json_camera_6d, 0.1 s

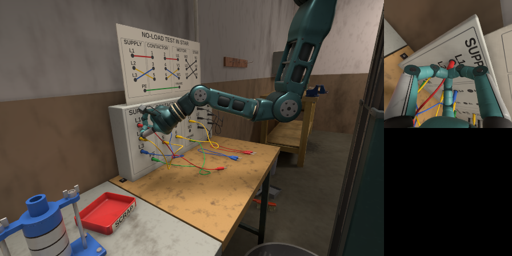R -175 -4 661, -75 21 63, 35 -68 65, 0, tips 0 -8 134, 5 3 135, -6 4 135. Base. Camera 381, -4 -96 -27
{"arm": {"position": [-0.175, -0.004, 0.661], "rotation": [-0.559, -0.705, -0.437, 0.350, -0.678, 0.646], "gripper": 0.000, "thumb": [0.000, -0.008, 0.134], "index": [0.005, 0.003, 0.135], "middle": [-0.006, 0.004, 0.135]}, "base": [0.000, 0.000, 0.000]}

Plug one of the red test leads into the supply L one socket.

{"arm": {"position": [-0.169, -0.003, 0.658], "rotation": [-0.561, -0.703, -0.436, 0.348, -0.679, 0.647], "gripper": 0.020, "thumb": [0.000, -0.021, 0.136], "index": [0.018, 0.011, 0.136], "middle": [-0.017, 0.011, 0.136]}, "base": [0.000, 0.000, 0.000]}
